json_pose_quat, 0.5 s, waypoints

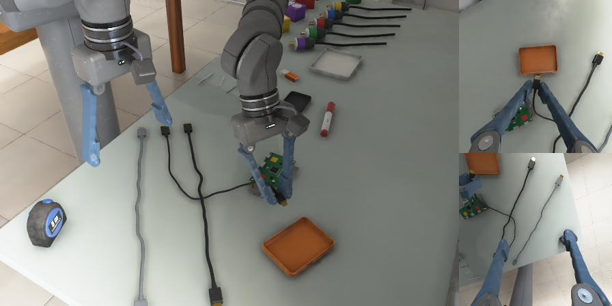R 536 -154 1007, 0 0 -100, 6 -100 0, 124. L 700 29 874, 33 -2 -94, -32 -94 -9, 13. Camera 1017 -390 1411, -55 52 -65, 68 73 1
{"right": {"position": [0.536, -0.154, 1.007], "rotation": [0.000, 1.000, 0.028, 0.000], "gripper": 0.124}, "left": {"position": [0.700, 0.029, 0.874], "rotation": [0.016, -0.972, 0.165, -0.168], "gripper": 0.013}}

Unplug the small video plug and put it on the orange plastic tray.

{"left": {"position": [0.771, 0.014, 0.850], "rotation": [0.014, -0.935, 0.301, -0.185], "gripper": 0.000}}
